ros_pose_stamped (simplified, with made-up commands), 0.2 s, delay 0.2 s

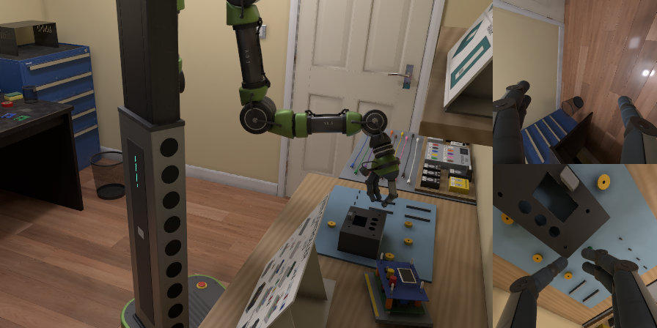R 350 -581 970, 8 3 -100, 18 98 5, 20, tips 0 -19 146, 12 18 146, -12 18 147. L 217 647 917, 54 41 -74, -62 -40 -67, 126, tips 0 75 145, 12 -74 147, -12 -74 147. Base. Camera -723 -1295 1620, 56 72 -41, 80 -60 3
right_pose: {position: {x: 0.3500, y: -0.5809, z: 0.9704}, orientation: {x: 0.092, y: 0.995, z: 0.021, w: 0.037}}
right_gripper: {position: 0.0199}
right_thumb: {thumb_x: 0.0000, thumb_y: -0.0192, thumb_z: 0.1456}
right_index: {index_x: 0.0115, index_y: 0.0180, index_z: 0.1465}
right_middle: {middle_x: -0.0115, middle_y: 0.0177, middle_z: 0.1466}
left_pose: {position: {x: 0.2168, y: 0.6474, z: 0.9169}, orientation: {x: -0.822, y: 0.439, z: -0.150, w: 0.329}}
left_gripper: {position: 0.1261}
left_thumb: {thumb_x: 0.0000, thumb_y: 0.0752, thumb_z: 0.1454}
left_index: {index_x: 0.0115, index_y: -0.0741, index_z: 0.1465}
left_middle: {middle_x: -0.0115, middle_y: -0.0741, middle_z: 0.1465}
base: {forward: 0.0000, left: 0.0000, turn_left: 0.000}

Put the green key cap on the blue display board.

right_pose: {position: {x: 0.3969, y: -0.5428, z: 0.9245}, orientation: {x: 0.099, y: 0.994, z: 0.016, w: 0.049}}
right_gripper: {position: 0.0210}
right_thumb: {thumb_x: 0.0000, thumb_y: -0.0194, thumb_z: 0.1461}
right_index: {index_x: 0.0115, index_y: 0.0187, index_z: 0.1467}
right_middle: {middle_x: -0.0115, middle_y: 0.0186, middle_z: 0.1469}
left_pose: {position: {x: 0.2170, y: 0.6475, z: 0.9167}, orientation: {x: -0.822, y: 0.439, z: -0.150, w: 0.329}}
base: {forward: 0.0001, left: 0.0001, turn_left: 0.000}
